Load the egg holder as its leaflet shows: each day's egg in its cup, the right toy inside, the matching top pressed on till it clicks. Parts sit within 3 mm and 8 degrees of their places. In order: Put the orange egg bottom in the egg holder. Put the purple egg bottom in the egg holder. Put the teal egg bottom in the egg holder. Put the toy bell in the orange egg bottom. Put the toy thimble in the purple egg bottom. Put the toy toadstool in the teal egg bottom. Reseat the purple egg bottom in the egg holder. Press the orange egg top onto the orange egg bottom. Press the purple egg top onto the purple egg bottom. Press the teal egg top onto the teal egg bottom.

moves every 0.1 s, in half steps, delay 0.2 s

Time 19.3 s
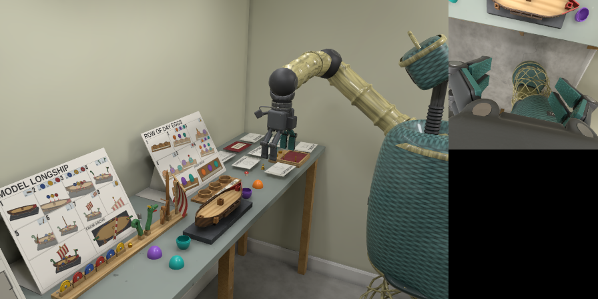C519 R544618577500600500557500582112e601560683

hold
B504500503
B516500510
B530501520
R493504502 B542501529
B551502533
B556502537
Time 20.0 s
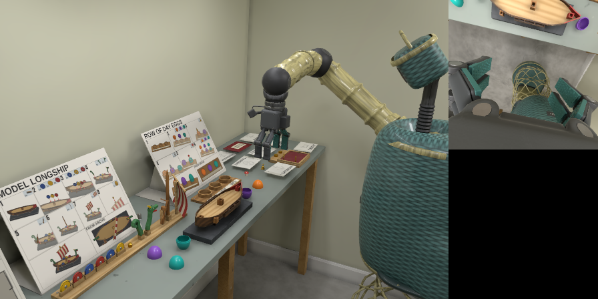C519 R533618576500600500552500585112e584560686

B557502537
B552502535
B545501530
R503498497 B533501520
B518500511
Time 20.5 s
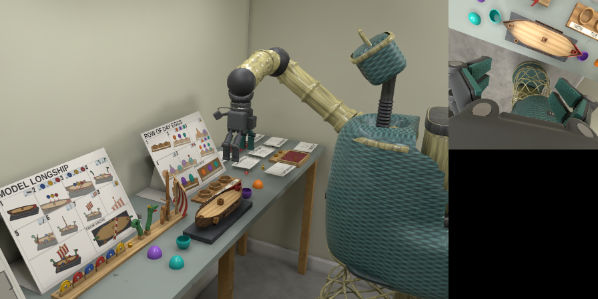C519 R508619573500600500540500591112e545560688

hold
R506496500
hold
hold
hold
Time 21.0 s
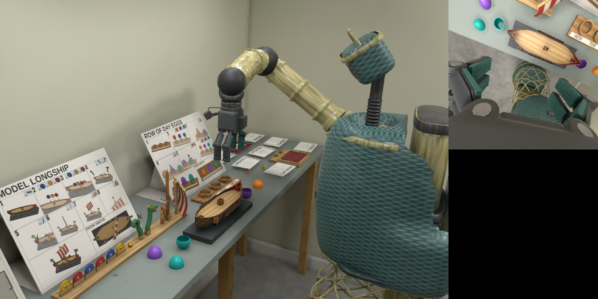C519 R505618572500600500539500592112e539560688

hold
hold
hold
R500480500500500500460
R500456502500500500460
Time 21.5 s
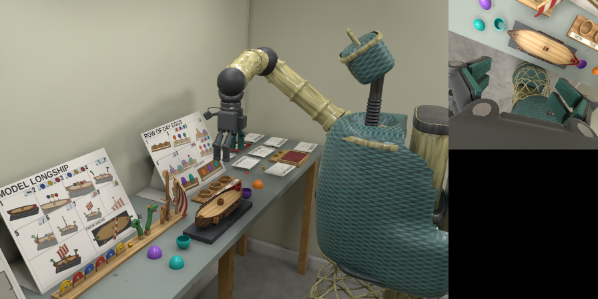C519 R505618572500600500539500592112e539560688

R494428509500500500460
R487416519500500500465
R472426538
R459452556500502500500
R447492569500504500500
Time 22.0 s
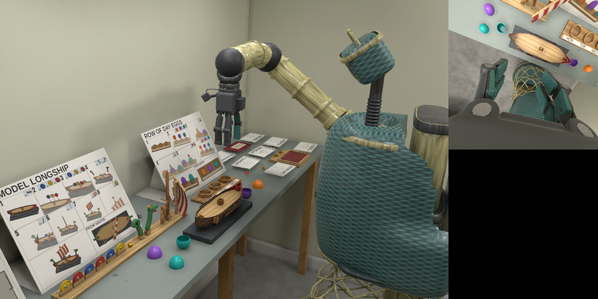C519 R501601577500600500539500592068e543555690

R439526577
R435544576502502500500
R434550572502504500500
R430552565
R424554561500504500500
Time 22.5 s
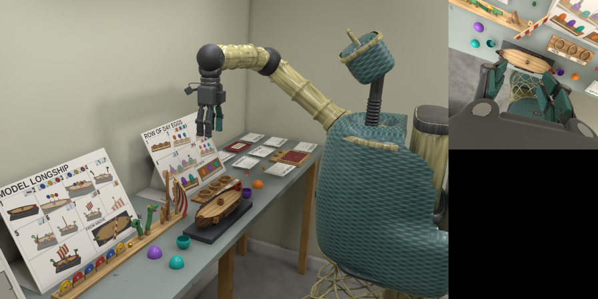C519 R485606596500600500541500591068e543564701

R421554552
R418554545501502502500
R412554537501504502500
R410554530
R406556521500504502500
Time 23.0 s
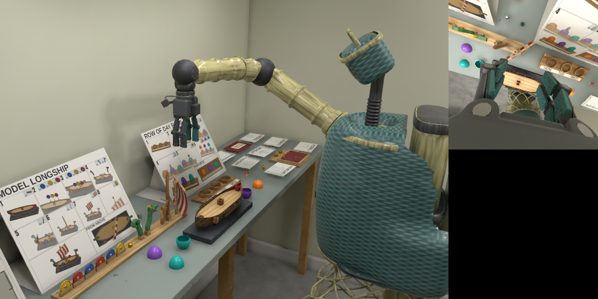C519 R463621610501600500544500590068e537575704

R405554515
R403552508501502502500
R402552502501504502500
R401552493
R402554487501502502500
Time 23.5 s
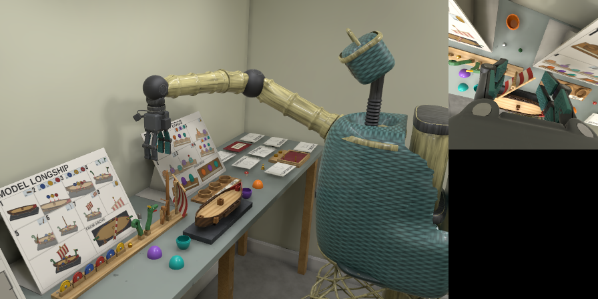C519 R437636614501600500547500588068e526586694

R411560485501504502500
R421572486
R438586490
R455594490
R473586493
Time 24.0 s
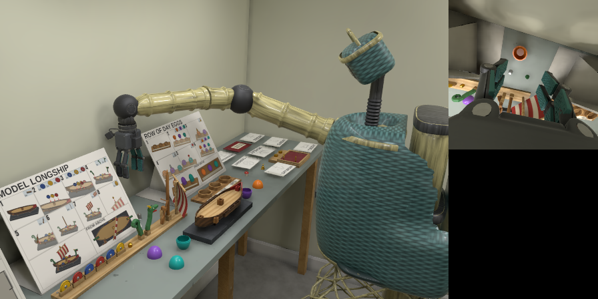C519 R414654612502600500549499587068e515600677

R487570495
R495548497
R499530498500502502500
R500516498
R500510498
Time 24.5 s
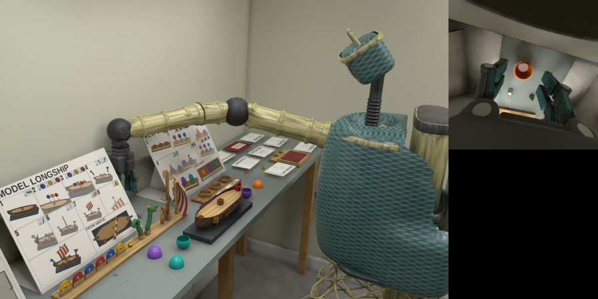C519 R410672611501600500549500587068e512609674

R500506498
hold
hold
hold
hold
hold
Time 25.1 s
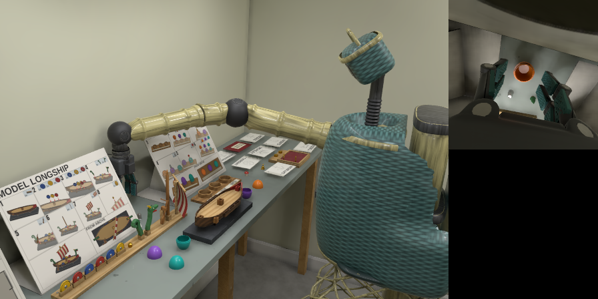C519 R410673610500600500550500587068e512610675

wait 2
R502512500500498500491
R502526500
R501534502
R501534502
R500524500
R500512498
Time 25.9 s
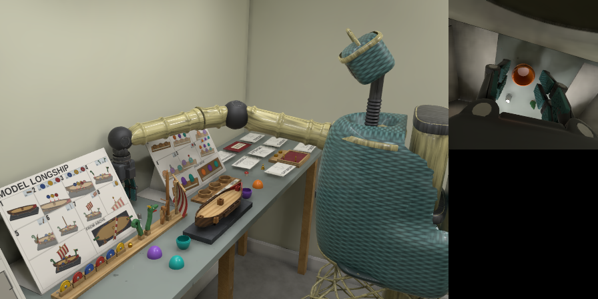C519 R411680611500600500549500587059e512613676

R500504498
hold
R500500500500500500481
hold
hold
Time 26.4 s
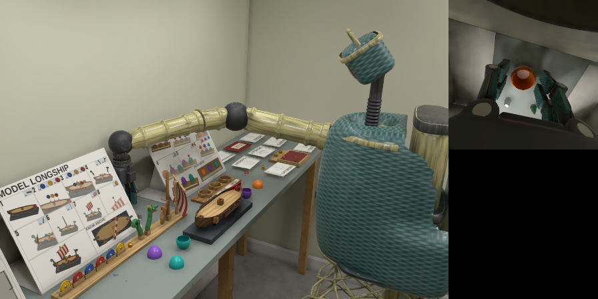C519 R411681611500600500549500587054e512614676

hold
hold
hold
R500480500
R502456500
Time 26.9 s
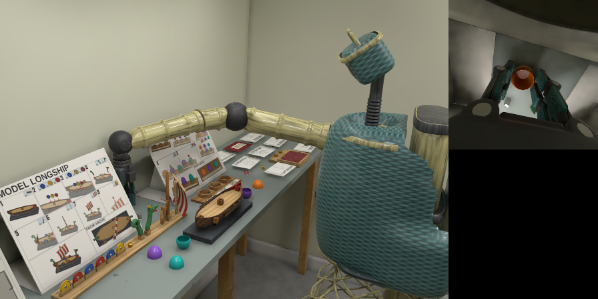C519 R411681611500600500549500587042e512614676

R502424499
R504404499
R510392501
R518390501
R535394501500504500500
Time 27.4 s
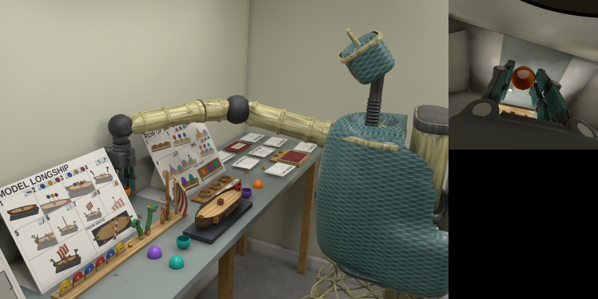C519 R412661611500600500549500587042e514603675

R551406501500506500500
R575434505500508498500
R594462505500508498500
R605482510499510498500
R611492518499510498500e553468584
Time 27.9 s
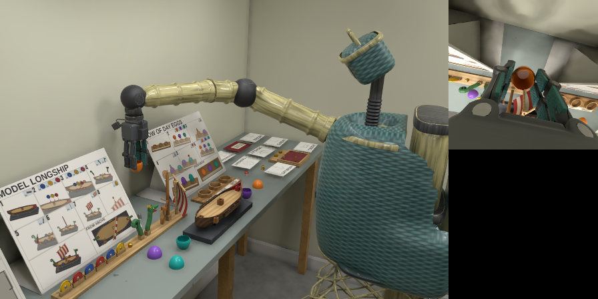C519 R428640612499600501554500584042e522589687

R610496528499510498500
R608496536499510498500
R604496547499512498500
R597496556499512498500
R593496563499510498500
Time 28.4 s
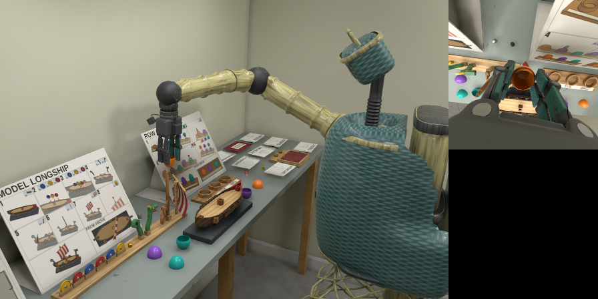C519 R460638622499600500563501578042e538582711

R588500566501510496500
R578518566501510496500
R564542558499510498500
R545574542
R530596528500502498500
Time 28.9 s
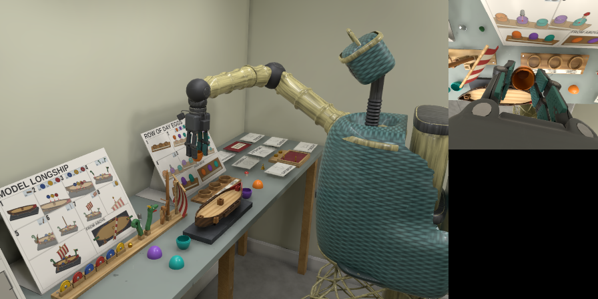C519 R479641638499600500569501572042e556582731

R515590514
R507572506e493538513
R503550503
R502534500
R500520500
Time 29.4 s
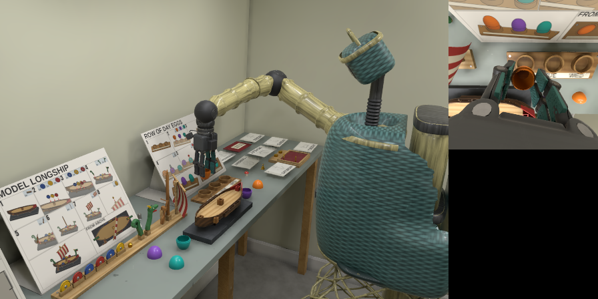C519 R483662642500600500570500572042e557592737

R500510498
R500504500
hold
hold
hold
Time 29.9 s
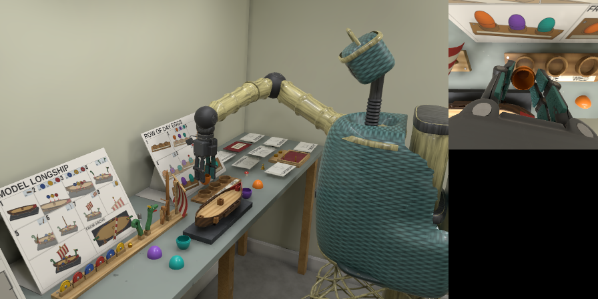C519 R483665642500600500570500572042e557593737

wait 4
R502514500
R501528502
R501542502
R501546504
R501540502
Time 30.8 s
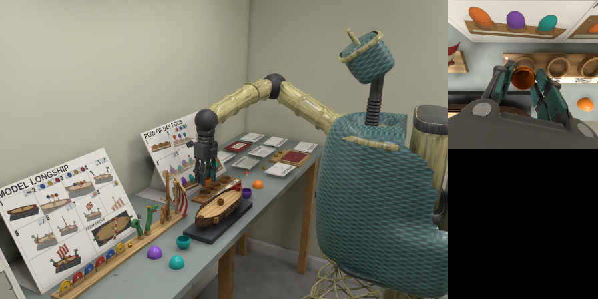C519 R483670642500600500570500572042e556595738

R500528500500502500500
R500518500
R500512500500500500514
R500506500
hold
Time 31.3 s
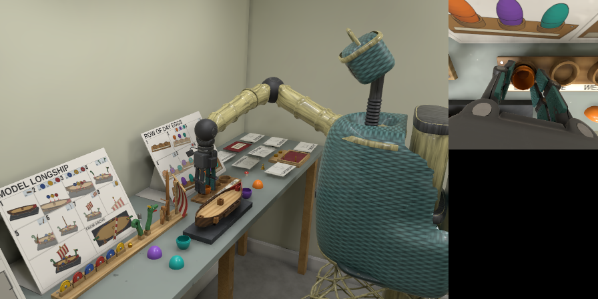C519 R483678643500600500570500571047e555599738

hold
hold
hold
R500480500500500500512
R500460500
R505448503
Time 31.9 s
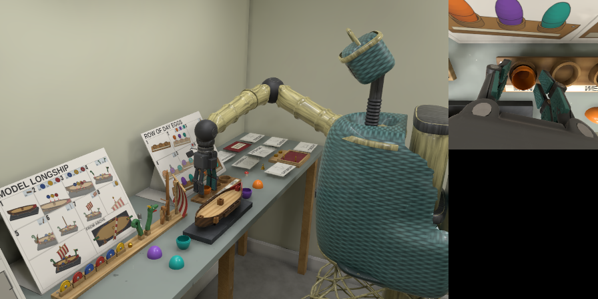C519 R483677643500600500570500571059e555598738

R509448506500502500500e517482506
R514458510500512500500
R519474513500520498500
R526482519500528498500
R535486525500534500500
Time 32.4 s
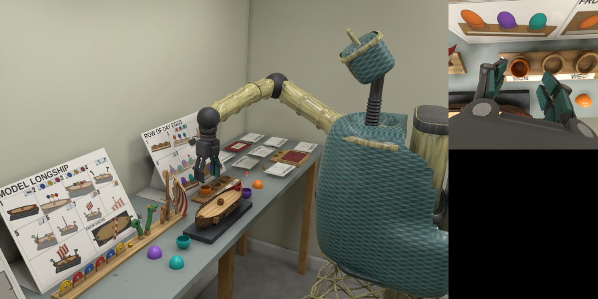C519 R486665645500600500576500565069e560593740

R541488527500538500500
R543486526500538500500
R543486519500536498500
R542486513500536498500
R542488507500538498500
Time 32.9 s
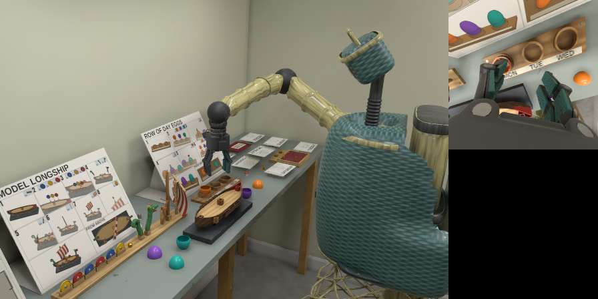C519 R497662652500600500593500536069e571588746

R542488505500538500500
R544486499500536500500e529488509
R545486495500536498500e525488508
R542486488500538498500
R543488484500538500500
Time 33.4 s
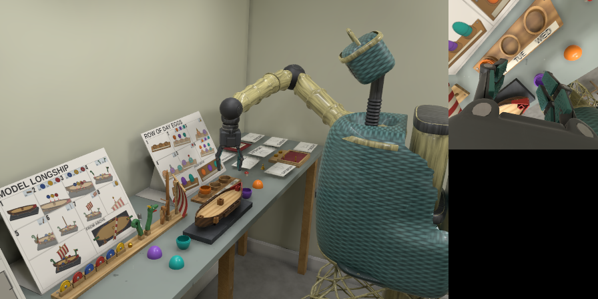C519 R509658653500600500600500501069e580584749

R544488480500536500500
R543488476500536498500
R537502476499534498500
R528516480498528500500
R519530488500518500500
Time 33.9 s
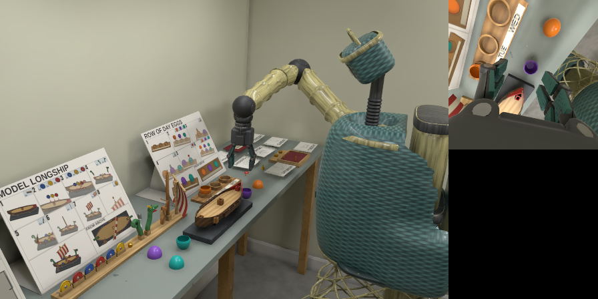C519 R520656648500600500594500467069e584578748

R512536493500510500500
R508548494
R505556495e479528501
R503546497e483528504
R500530498
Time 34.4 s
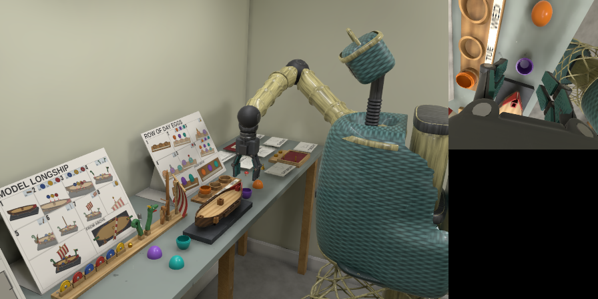C519 R524669646500600500591500458069e581581748

R500518498
R500510500
R500504500
hold
hold
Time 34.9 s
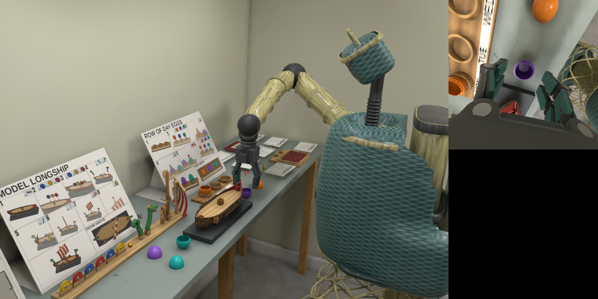C519 R524672646500600500591500458069e579584748

hold
hold
R500500500
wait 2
R502514500500500500490
R503528503
R501534502
R502534500
R502524499
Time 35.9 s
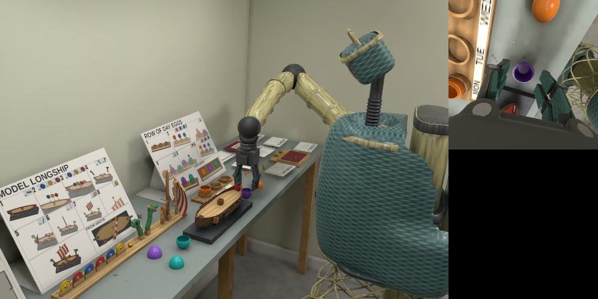C519 R524677646500600500591500458058e578586749

R500514498
hold
R500502500
R500500500500500500482
hold
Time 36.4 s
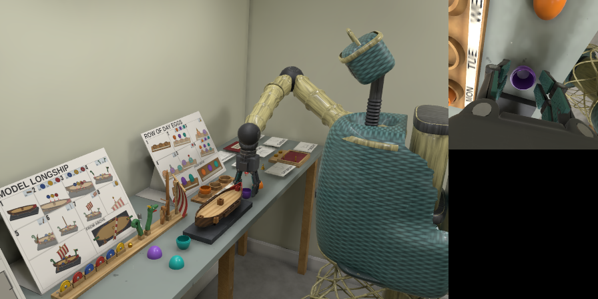C519 R524681646500600500591500458059e577587749

hold
hold
hold
hold
R500480500
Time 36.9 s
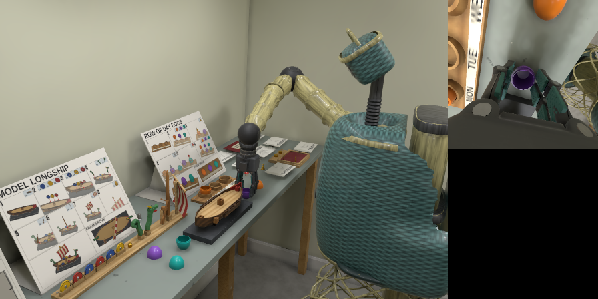C519 R524681646500600500591500458043e577587749

R498460501
R486452507
R474456512500498500500
R477470511500492498500
R484484506502482499500
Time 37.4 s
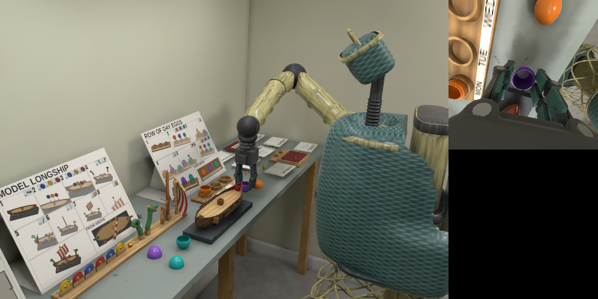C519 R521671648500600499591500460043e580583749

R484490506502472500500e497508503
R481490510500468500500e500516508
R480490513500466500500
R476490512500464500500
R475490510500462500500
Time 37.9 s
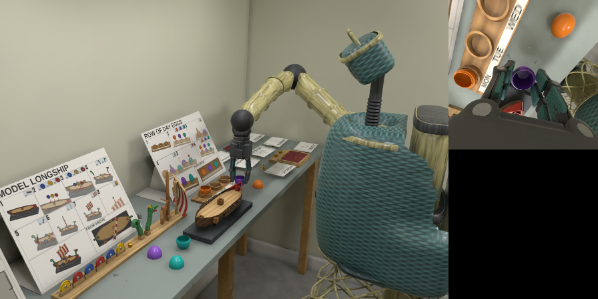C519 R517668650501600500598499483043e580585749

R472490513500462500500
R471490515500464502500
R469490515500464502500
R469492515500464500500
R469494515502464500500
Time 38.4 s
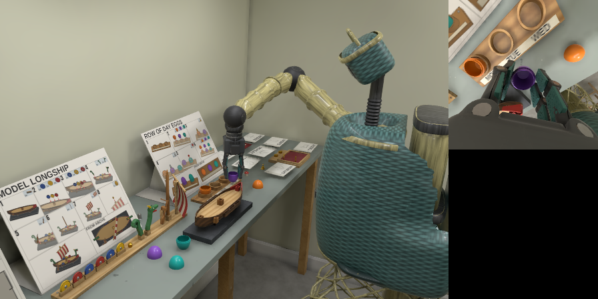C519 R509666654500600500598500518043e579588750

R471494515502462500500
R474494514500464500500
R476494512500464500500
R477496511500464500500e491516502
R479498509500466500500e491518502
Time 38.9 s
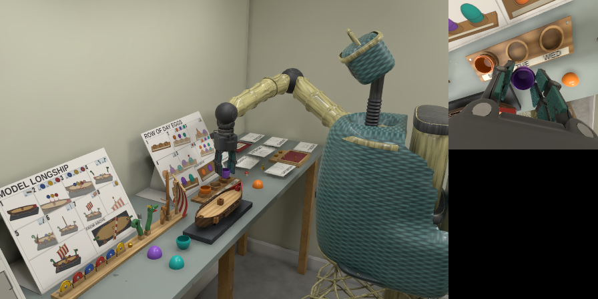C519 R501664658501600500586500551043e577590750

R482498508500468502500
R483498508501476502500
R483500508502486500500
R483504508
R483506508
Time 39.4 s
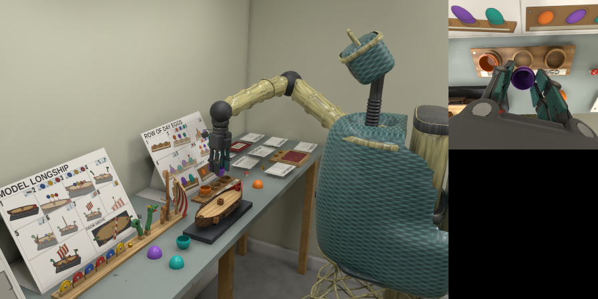C519 R496664661500600500571500571043e576593750

R488508505
R493508502
hold
hold
hold
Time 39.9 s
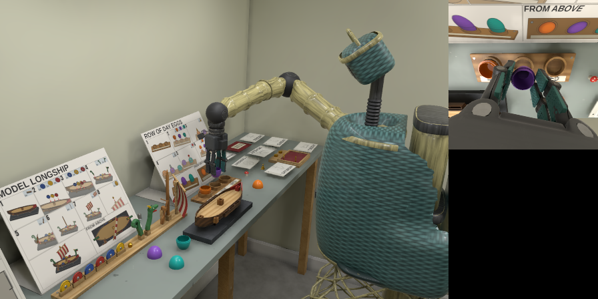C519 R493666662500600500571500571043e574594750

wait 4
R500500498500498500500
hold
hold
hold
R500512500
R500528500
R500540500
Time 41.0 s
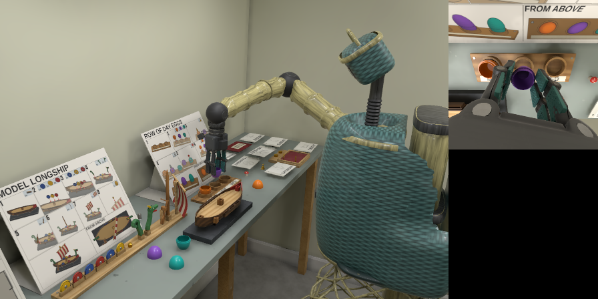C519 R493666662500600500570500571043e574594750

R500542498
R500536498
R500528498
R500518498
R500512500500500500513
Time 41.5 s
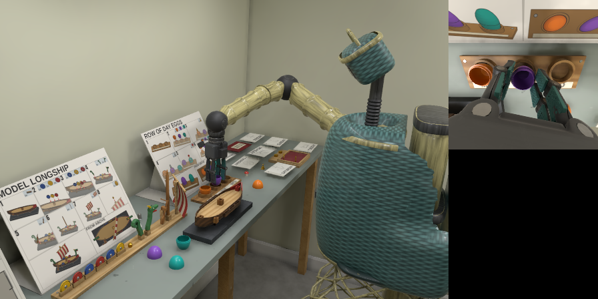C519 R493676662500600500570500571043e572598750

hold
hold
hold
hold
hold
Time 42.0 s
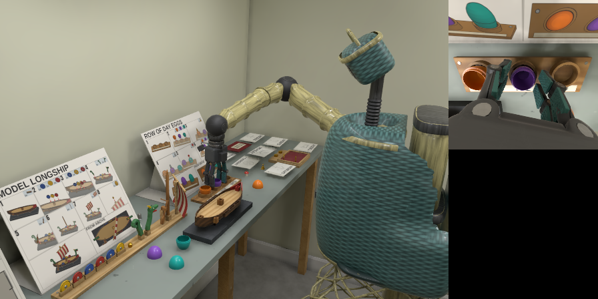C519 R493678662500600500570500571056e572599750

R500480498500500500512
R500456498
R498428491e509474498
R496412484
R494418476
R493434469500502500500
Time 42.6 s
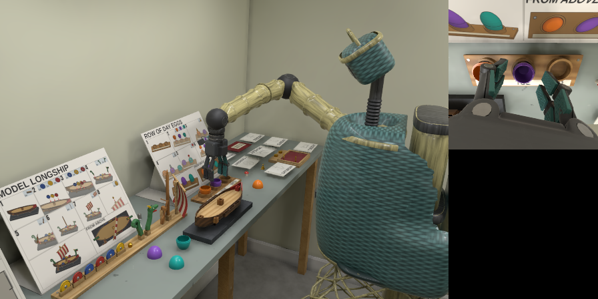C519 R493667661500600500570500571068e573593749

R492454467500510500500
R492464465500518500500
R489466448500526500500
R483466428500532500500
R479470412500536500500
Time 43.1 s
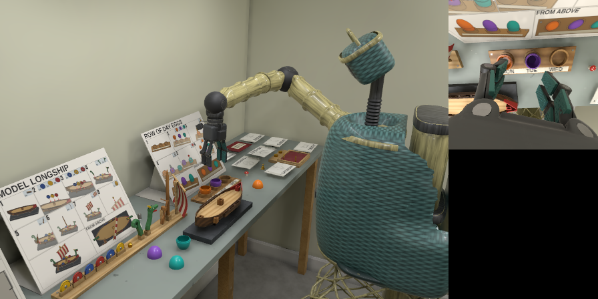C519 R491652652500600500577500564068e568584742

R478478401498538500500
R476482399498538500500e438470428
R477486397500536500500
R477486397500536500500
R477484395500536502500
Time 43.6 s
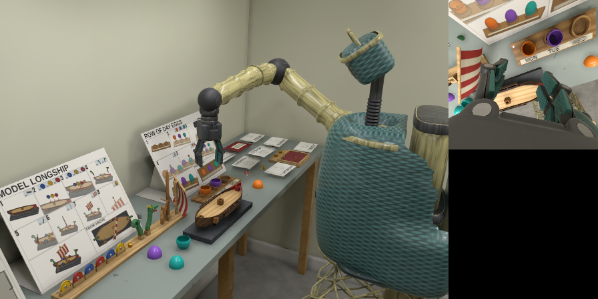C519 R485645624501600500595499531068e553574723

R477484397500536502500
R476484399498538501500
R476484399498536500500
R477484397500536502500
R477486397500536502500
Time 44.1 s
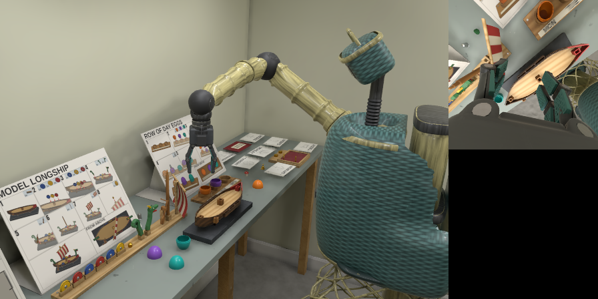C519 R480641599501600500600499500068e540565698

R478490401498536501500
R480496410498538500500
R480504416500538500500
R483514423500536502500
R486522434500532502500
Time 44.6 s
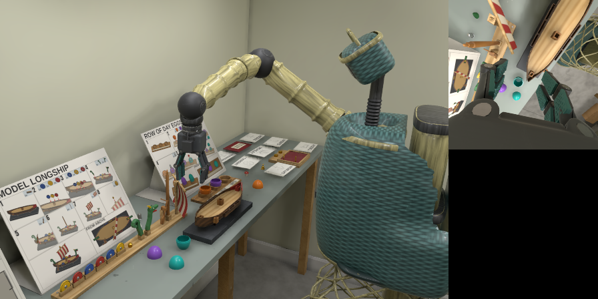C519 R474639572501600500594499465068e533560672

R489524454500526502500
R491524469500518502500
R491534469498510501500
R491552465
R492578465
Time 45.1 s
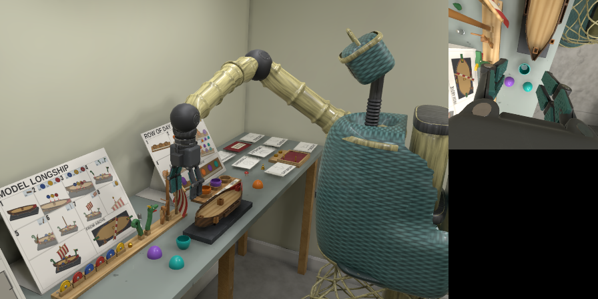C519 R471645558500600500582500443068e529561659

R493592469
R497586481
R500570494e483526485
R500546498
R502530500
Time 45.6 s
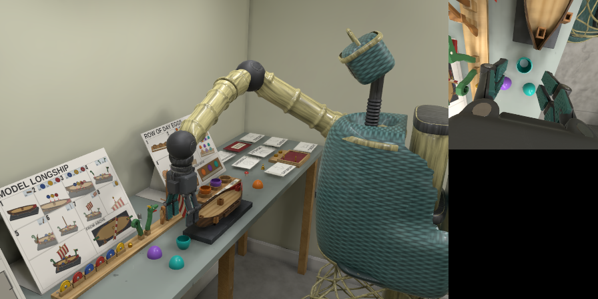C519 R469666550501600500582499443068e522571652

R500520500
R500512500
R500504500
hold
hold
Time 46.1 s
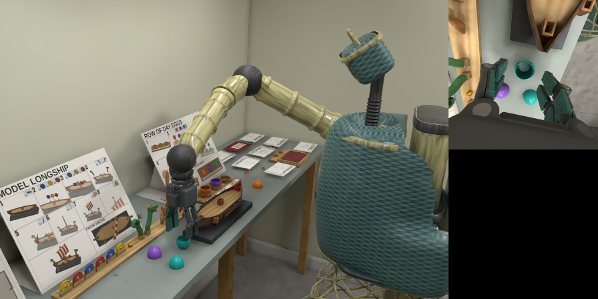C519 R469673550500600500582500443068e521573651

hold
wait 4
R504514501500500500490
R505528503
R503536503
R501534502
